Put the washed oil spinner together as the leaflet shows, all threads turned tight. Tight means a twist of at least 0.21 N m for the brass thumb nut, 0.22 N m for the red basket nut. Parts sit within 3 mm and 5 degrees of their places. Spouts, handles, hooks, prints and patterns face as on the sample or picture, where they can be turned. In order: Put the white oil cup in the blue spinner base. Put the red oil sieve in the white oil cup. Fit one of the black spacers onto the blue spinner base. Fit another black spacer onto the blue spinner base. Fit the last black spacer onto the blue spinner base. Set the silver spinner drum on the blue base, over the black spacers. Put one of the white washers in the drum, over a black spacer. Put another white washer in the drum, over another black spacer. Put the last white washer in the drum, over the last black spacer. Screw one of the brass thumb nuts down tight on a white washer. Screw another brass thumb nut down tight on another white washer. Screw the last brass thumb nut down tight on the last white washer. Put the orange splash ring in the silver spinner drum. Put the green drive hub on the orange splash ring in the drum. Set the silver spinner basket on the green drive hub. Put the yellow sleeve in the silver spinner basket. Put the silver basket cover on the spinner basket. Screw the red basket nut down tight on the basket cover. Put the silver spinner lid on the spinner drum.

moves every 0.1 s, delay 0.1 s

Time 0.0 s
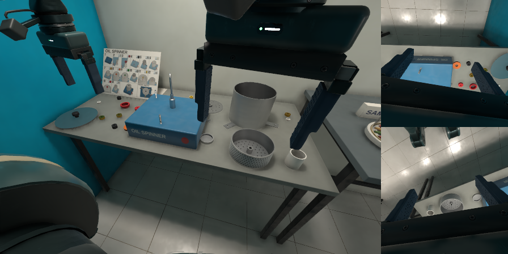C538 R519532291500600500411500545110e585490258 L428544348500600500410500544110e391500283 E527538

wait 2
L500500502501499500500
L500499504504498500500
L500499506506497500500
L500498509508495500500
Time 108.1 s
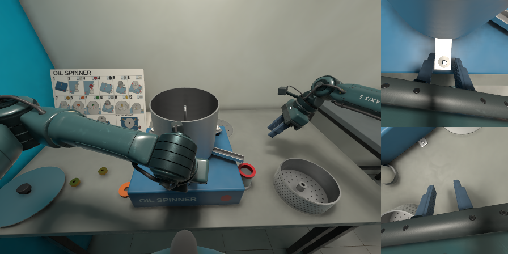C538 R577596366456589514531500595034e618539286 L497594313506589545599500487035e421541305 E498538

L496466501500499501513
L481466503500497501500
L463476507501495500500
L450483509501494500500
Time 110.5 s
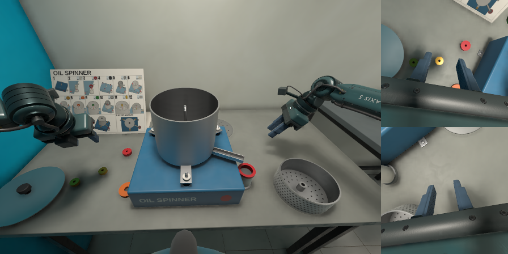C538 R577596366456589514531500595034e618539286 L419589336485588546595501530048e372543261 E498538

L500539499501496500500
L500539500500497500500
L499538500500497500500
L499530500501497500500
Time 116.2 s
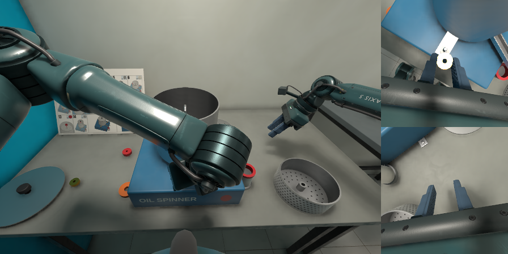C538 R577596366456589514531500595034e618539286 L499584307481587546593501538027e441517305 E498538

L494504514
L494504514
L496502509
hold
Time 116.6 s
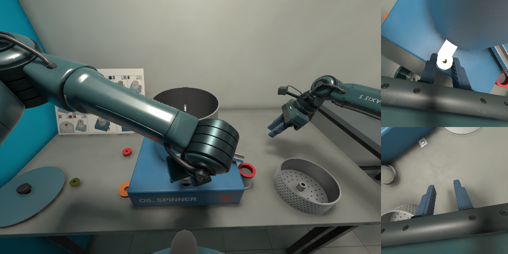C538 R577596366456589514531500595034e618539286 L497586313480587546592501538027e437518305 E498538

L500500500
hold
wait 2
L500502499
L500505499
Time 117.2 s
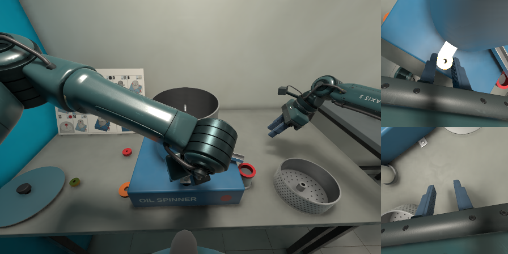C538 R577596366456589514531500595034e618539286 L496586313480587546593501538027e437518305 E498538

L500508500
L500510500
L500511500
L500507500
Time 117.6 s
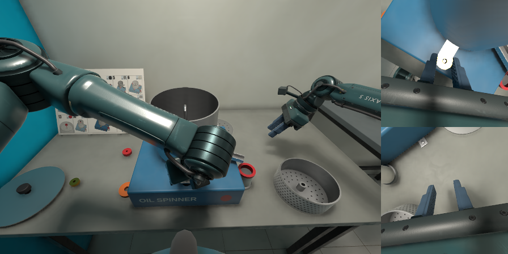C538 R577596366456589514531500595034e618539286 L496590313480587546593501538027e437521306 E498538

hold
L500502500
hold
L500502500500501500500
L500502500500508500500
L500503500500515500500
L501503500500519500500
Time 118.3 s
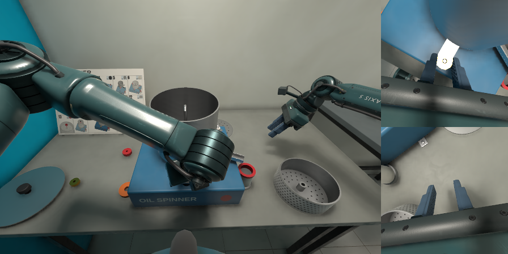C538 R577596366456589514531500595034e618539286 L496590313483587547594501534027e437521306 E498538

L500503500500518500510
L499504500499512500504
L498505499
L499502493
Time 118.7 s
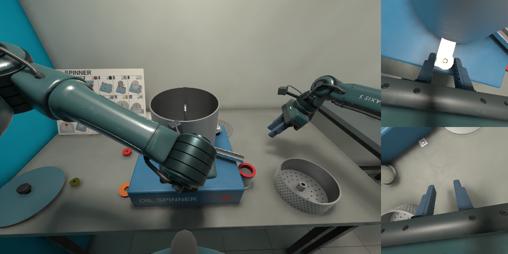C538 R577596366456589514531500595034e618539286 L496591313494587549599500512035e431521305 E498538

L500501488e506496500
L504500490
L506500498
L504500513
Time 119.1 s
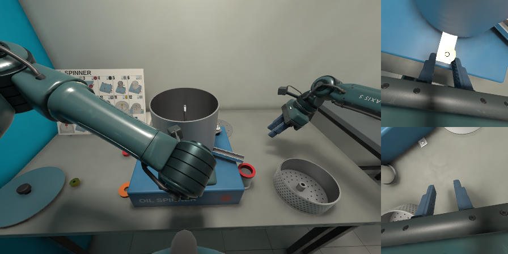C538 R577596366456589514531500595034e618539286 L497592310494587549599500511031e432520305 E498538

L499500524
L495500521
L494500507
L496500487
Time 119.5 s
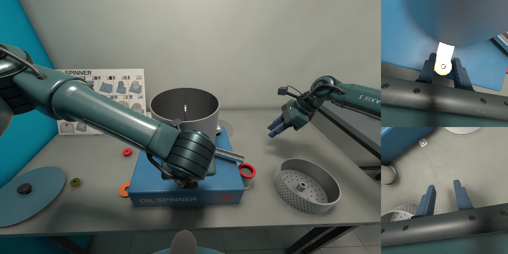C538 R577596366456589514531500595034e618539286 L497592316494587549599501511031e430521305 E498538

L501499476
L505500480
L507500494
L504500513
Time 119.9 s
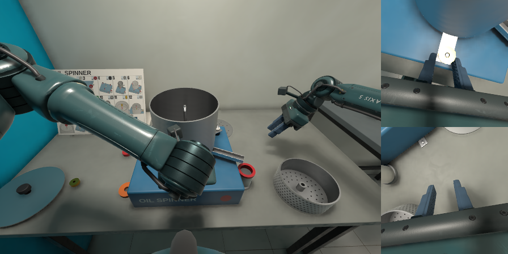C538 R577596366456589514531500595034e618539286 L497592310494587549599500511031e433521305 E498538

L500500524
L496500521
L493500507
L496500488e502495498
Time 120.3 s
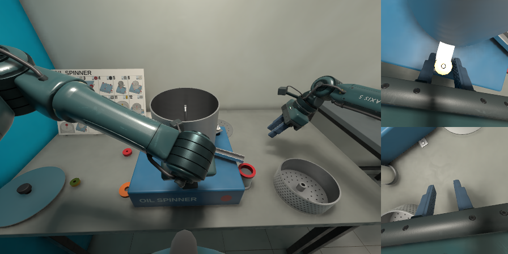C538 R577596366456589514531500595034e618539286 L496592316494587549599501511031e429522305 E498538

L500500476
L505500480
L507500494
L504500513
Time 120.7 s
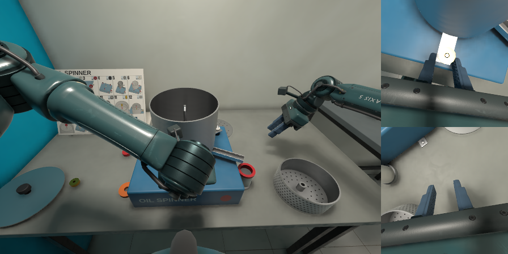C538 R577596366456589514531500595034e618539286 L497592310494587549599500511031e433521305 E498538

L499500524
L495500520
L494500507
L496500487
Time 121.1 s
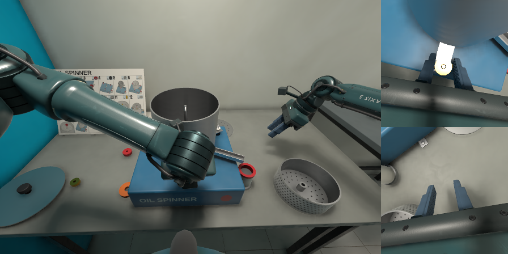C538 R577596366456589514531500595034e618539286 L496592316494587549599501511031e429521305 E498538

L501500476
L505500480
L506500494500500501500
L504500513
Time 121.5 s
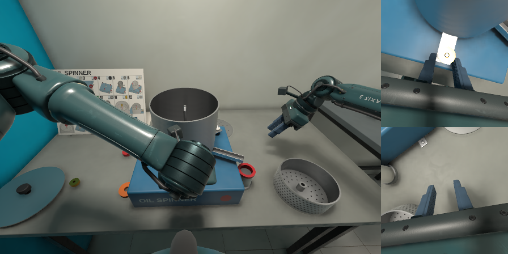C538 R577596366456589514531500595034e618539286 L497592310494587549599500511031e432521305 E498538

L499500524
L496500520
L493500507
L496500488e499496499
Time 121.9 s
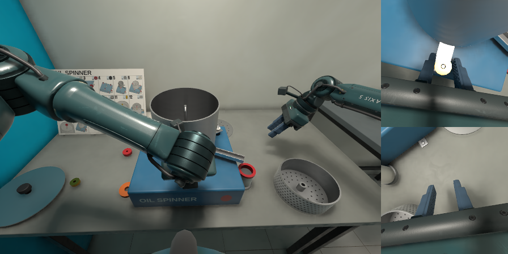C538 R577596366456589514531500595034e618539286 L496592316494587549599501511031e429522305 E498538

L501500476e510494500
L504500479e513497501
L507500494
L504500513
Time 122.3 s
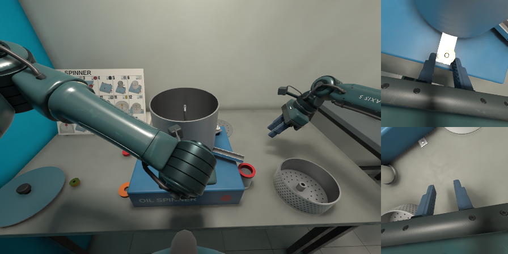C538 R577596366456589514531500595034e618539286 L497592310494587550599501511031e432520305 E498538

L499500524
L495500520
L494500506
L496500487
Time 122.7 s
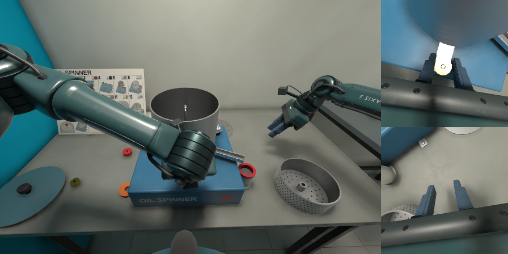C538 R577596366456589514531500595034e618539286 L496592316493587549599501511031e430521305 E498538

L501500477
L505500480
L507500494
L504500513
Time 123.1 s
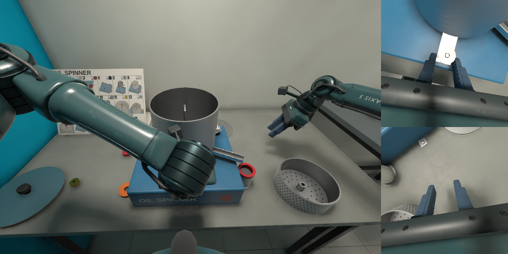C538 R577596366456589514531500595034e618539286 L497592310494587549599501511031e432521305 E498538

L500500524e492499499
L496500521e489498498
L494500507
L496500488
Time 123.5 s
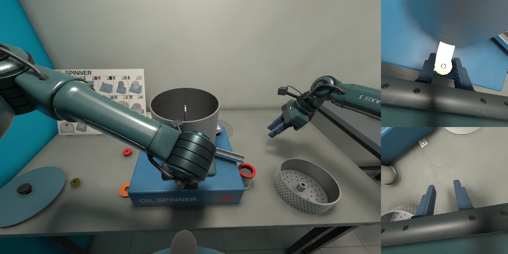C538 R577596366456589514531500595034e618539286 L496593316493587549599501511031e431521305 E498538

L500500476
L505500480
L507500494
L505500513
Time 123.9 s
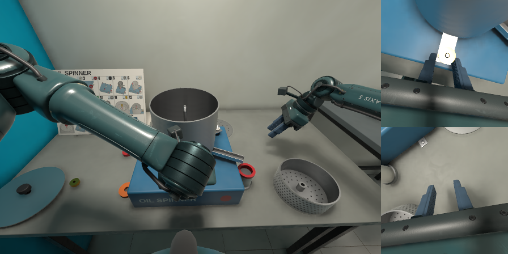C538 R577596366456589514531500595034e618539286 L497592310494587549599501511031e432521305 E498538

L499500524
L496500521
L493500506
L496500488
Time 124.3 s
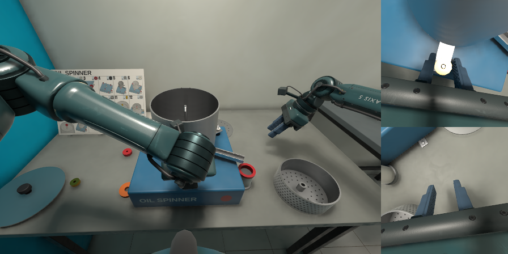C538 R577596366456589514531500595034e618539286 L496593316494587549599501511031e430522305 E498538

L500500476e509496500
L505500480
L507500493
L504500513
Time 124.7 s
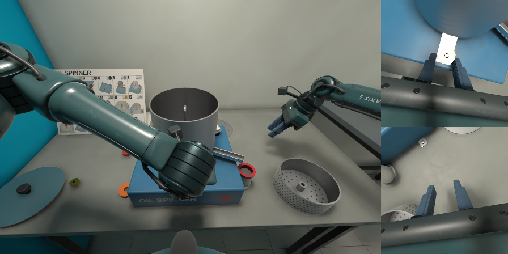C538 R577596366456589514531500595034e618539286 L497592310494587550599501511031e433521305 E498538

L499500524
L496500521
L493500506
L496500487
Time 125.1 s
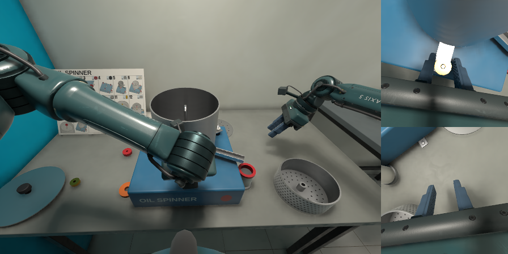C538 R577596366456589514531500595034e618539286 L497592316493587549599501511031e430521305 E498538

L501500476
L504500480
L506500494
L504500513
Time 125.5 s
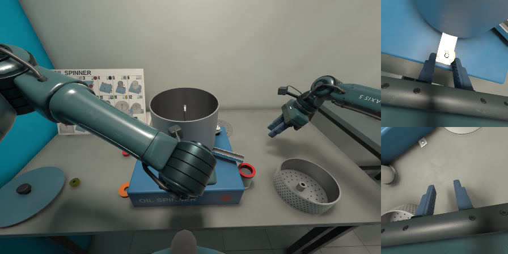C538 R577596366456589514531500595034e618539286 L497592310494587550599501511031e433522305 E498538

L499500524e491500499
L496500520e489498498
L494500506
L496500488
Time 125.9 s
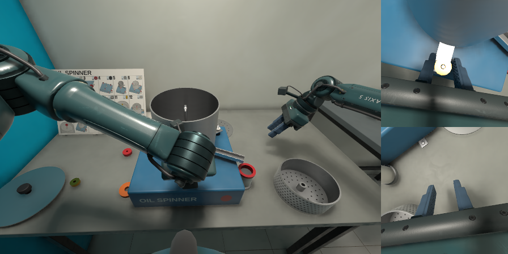C538 R577596366456589514531500595034e618539286 L496593316494587549599501511031e430521305 E498538

L500500476
L500500479
hold
hold
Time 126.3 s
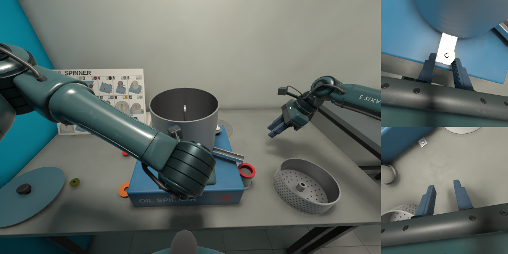C538 R577596366456589514531500595034e618539286 L496592310494587550599501511032e432521305 E498538

hold
L503500500
L506500502
L504500514
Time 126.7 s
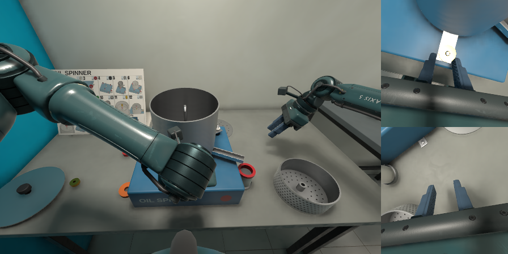C538 R577596366456589514531500595034e618539286 L497593310494587549599501511031e432521305 E498538

L499500524
L496500521
L494500506
L496500488
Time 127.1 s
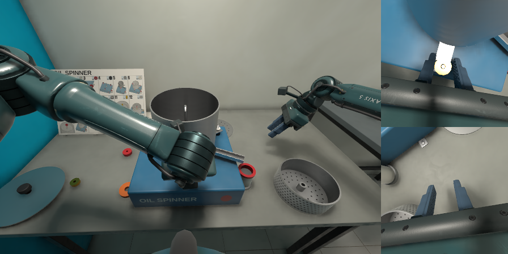C538 R577596366456589514531500595034e618539286 L497593316493587549599501511031e430522305 E498538

L500500476e509496500
L504501479
L507500494
L504500513
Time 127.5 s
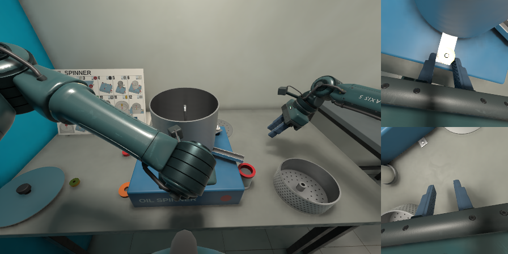C538 R577596366456589514531500595034e618539286 L497592310494587550599501511031e432521305 E498538

L499500524
L495500520
L494500507
L496500488
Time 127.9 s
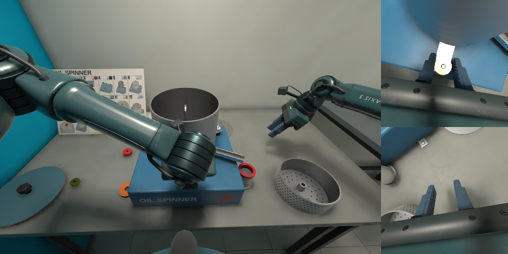C538 R577596366456589514531500595034e618539286 L496593316494587549599501511031e430522305 E498538

L501500476
L505500479
L507500493
L504500513e500499500
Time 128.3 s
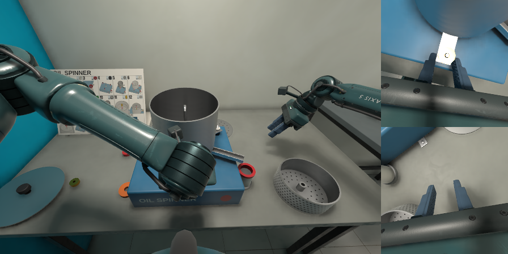C538 R577596366456589514531500595034e618539286 L497593310494587549599501511031e432522305 E498538

L499500525e492498498
L496500521
L493500507
L496500488
